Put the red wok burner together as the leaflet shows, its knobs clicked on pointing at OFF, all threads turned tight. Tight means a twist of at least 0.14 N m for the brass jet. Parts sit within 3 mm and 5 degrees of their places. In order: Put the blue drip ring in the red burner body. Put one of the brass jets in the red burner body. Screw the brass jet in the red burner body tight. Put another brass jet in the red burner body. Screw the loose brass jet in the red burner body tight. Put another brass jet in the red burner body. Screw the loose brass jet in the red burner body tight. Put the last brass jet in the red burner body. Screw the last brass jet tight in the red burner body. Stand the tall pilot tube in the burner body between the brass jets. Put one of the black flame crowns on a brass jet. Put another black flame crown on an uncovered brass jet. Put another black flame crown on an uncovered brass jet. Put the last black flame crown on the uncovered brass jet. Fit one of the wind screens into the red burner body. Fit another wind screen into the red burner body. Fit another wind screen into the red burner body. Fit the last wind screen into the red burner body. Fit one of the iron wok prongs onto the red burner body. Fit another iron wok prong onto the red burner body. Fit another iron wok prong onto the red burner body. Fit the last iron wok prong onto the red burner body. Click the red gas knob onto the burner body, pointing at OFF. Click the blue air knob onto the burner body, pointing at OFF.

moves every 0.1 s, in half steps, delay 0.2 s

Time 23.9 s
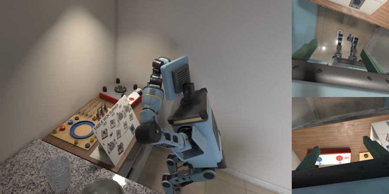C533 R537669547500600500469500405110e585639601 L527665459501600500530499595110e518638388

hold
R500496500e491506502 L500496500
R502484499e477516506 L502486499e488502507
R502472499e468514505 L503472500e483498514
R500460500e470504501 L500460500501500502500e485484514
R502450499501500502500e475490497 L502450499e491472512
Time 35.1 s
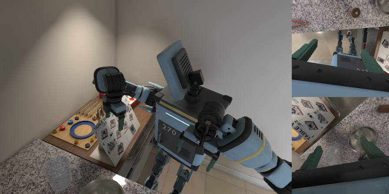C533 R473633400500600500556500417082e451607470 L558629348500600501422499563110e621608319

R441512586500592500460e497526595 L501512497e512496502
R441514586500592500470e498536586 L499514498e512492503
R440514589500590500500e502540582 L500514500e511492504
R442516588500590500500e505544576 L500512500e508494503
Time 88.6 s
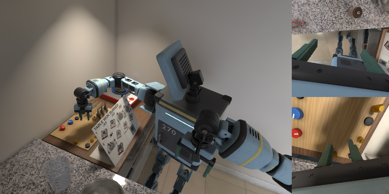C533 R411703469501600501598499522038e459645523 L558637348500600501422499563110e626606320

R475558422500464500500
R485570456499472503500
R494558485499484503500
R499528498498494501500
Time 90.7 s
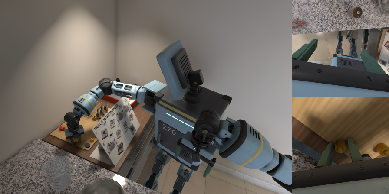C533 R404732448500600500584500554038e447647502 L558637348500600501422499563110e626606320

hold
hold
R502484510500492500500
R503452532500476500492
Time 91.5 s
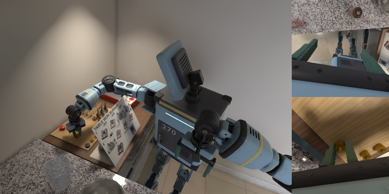C533 R405722461500600500562500579024e454645516 L558637348500600501422499563110e626606320

R513474621502414499500
R512474619502416499500e565512570
R513476616502416499500
R514478614500416500500
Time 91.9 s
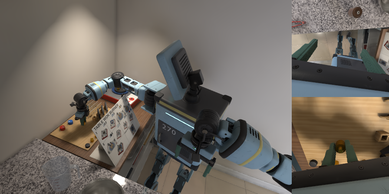C533 R408716488500600500502500600024e468647534 L558637348500600501422499563110e626606320

R513476616500416500500
R512476614502418499500e556506539
R512476610503420501500e551508533
R511476611501420502500e544502527
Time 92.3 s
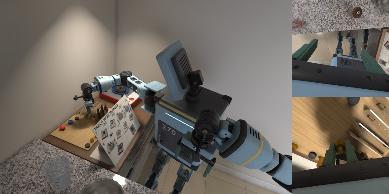C533 R412711513500600500443500582024e481648544 L558637348500600501422499563110e626606320

R511478611502420499500e539498520
R512478608502422499500e533496516
R513478606502424499500e528494514
R513476606500424500500e520492511
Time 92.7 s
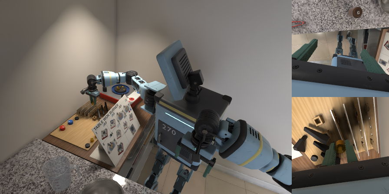C533 R414706537500600500407500536024e490648549 L558637348500600501422499563110e626606320

R511478606502424499500e513492505
R511478606502424499500e507492501
R511478602502424499500e497490499
R511484597500428500500e494490496
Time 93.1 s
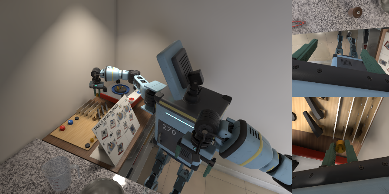C533 R417701560500600499402500481024e493646550 L558638348500600501422499563110e626606320

R509500581501442502500e487498495
R506514559503460501500
R502514530502478499500
hold
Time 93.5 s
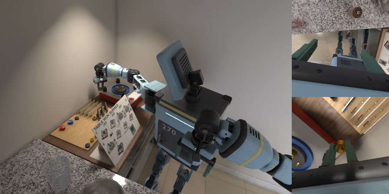C533 R420700578500600499419499441024e491646549 L558637348500600501422499563110e626606320

hold
R500500500
hold
hold
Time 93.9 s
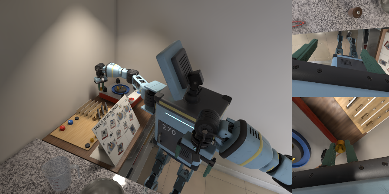C533 R420701579500600500421500439024e490646549 L558637348500600501422499563110e626606320

hold
hold
R499500498
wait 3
B497499494
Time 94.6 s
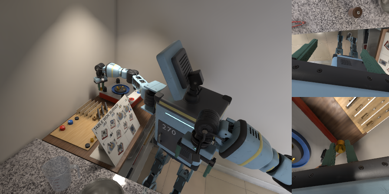C533 R419701579500600499421500439024e490646549 L558637348500600501422499563110e626606320

B491495479
B483491461
B478488450
B477488449
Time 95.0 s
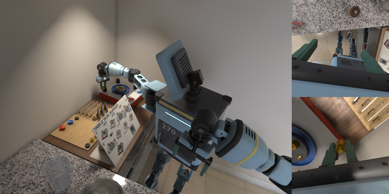C533 R429701592500600500417500444024e497646558 L553638352500600502426499568110e619606321

B481490458
B489494475
hold
hold
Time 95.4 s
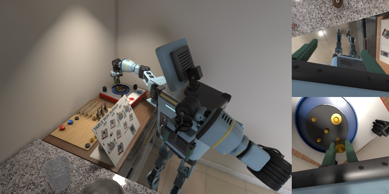C533 R452702620500600499411499455024e515646576 L546637367500600501435499576110e607606326

hold
hold
hold
hold
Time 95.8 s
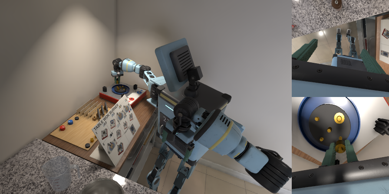C533 R451701618500600500411500454024e515646576 L545637365500600501435499576110e607606325

R499500498
hold
hold
hold
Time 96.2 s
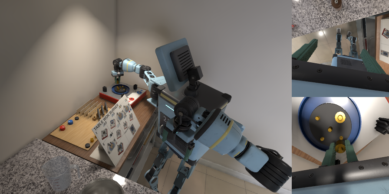C533 R451701618500600499411500454024e515646576 L545637366500600501435499576110e607606326

R500514500
R498524497
R498518497
hold
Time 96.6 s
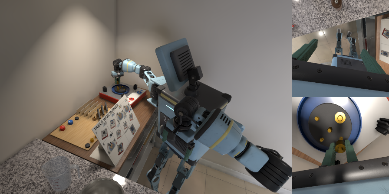C533 R451704618500600499411500454024e515647576 L545637366500600501435499576110e607606326

hold
hold
hold
R498510501
R498520501
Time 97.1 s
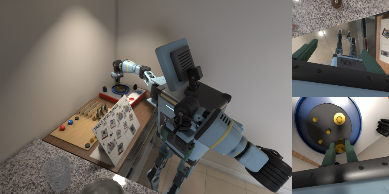C533 R451705618500600499411500454024e515647576 L545637366500600501435499576110e607606326

R500524500
R500522500
R500518500
R500514500501506502500
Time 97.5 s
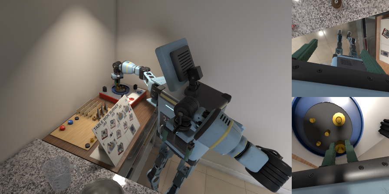C533 R451710618500600499411500454024e514649576 L545637366500600501435499576110e607606326

R500508500501546502500
R500504500500588500500e500506500
R500504500500608500500
R500504500500610500500
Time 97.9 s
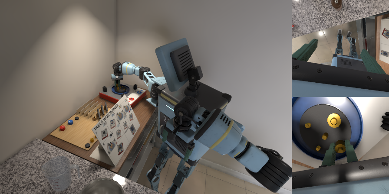C533 R451711618500600500401500486024e514649576 L545637366500600501435499576110e607606326

R500504500498610501500e502504499
R498504501498612501500
R498504501498612501500
R498502501500612500500e499506498
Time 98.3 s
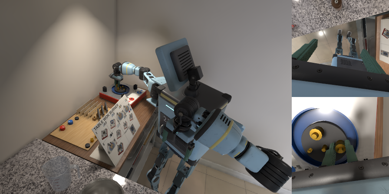C533 R451711618500600500423500564024e514650575 L545637366500600501435499576110e607606326

R498502501500612500500
R499502503499612503500
R499502503501610502500e500502500
R499502503500610500500
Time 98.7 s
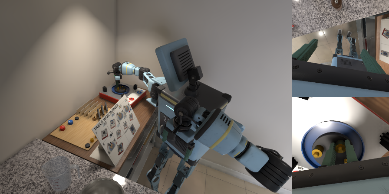C533 R451711618500600500496500600024e514650575 L545637366500600501435499576110e607606326

R499502503498610501500
R499502503501610502500e501504502
R499502503500612500500
R501502502500610500500
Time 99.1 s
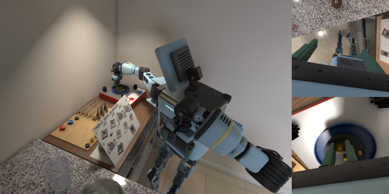C533 R451711618500600500571500570024e514650575 L545637366500600501435499576110e607606325

R501502502501610502500e504504502
R501502502501610502500
R501502502500610500500
R501500502498612501500e500504500
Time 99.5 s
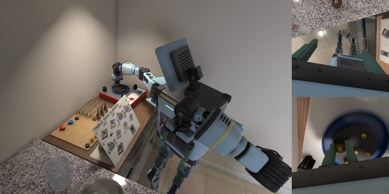C533 R451711618500600500600500495024e514650575 L545637366500600501435499576110e607606325

R501500502501612502500
R501500502501610502500
R501500502501610502500e503506501
R501500502501610502500
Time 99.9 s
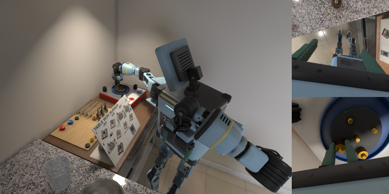C533 R451712618500600500563500422024e514650575 L545637366500600501435499576110e607606326

R501500502501610502500
R500500500501602502500e504504502
R501500502500564500500
R501500502500524500500
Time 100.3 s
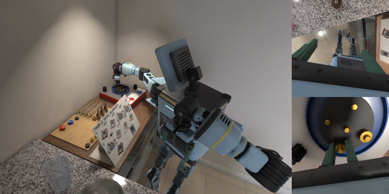C533 R451712618500600500487500401024e514652575 L545637366500600501435499576110e607606326

hold
hold
R501500502500498500510
hold
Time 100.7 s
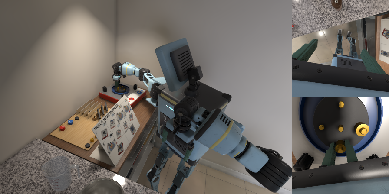C533 R451712618500600500476500403024e514652575 L545637366500600501435499576110e607606326

hold
hold
R499500498500492500500
R499500498500452500500
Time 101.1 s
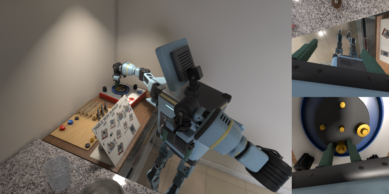C533 R451712618500600500477500403034e514652575 L545637366500600501435499576110e607606326

R498500501500410500500
R498500501500392500500e497500499
R499500498500388500500
R500500500500386500500
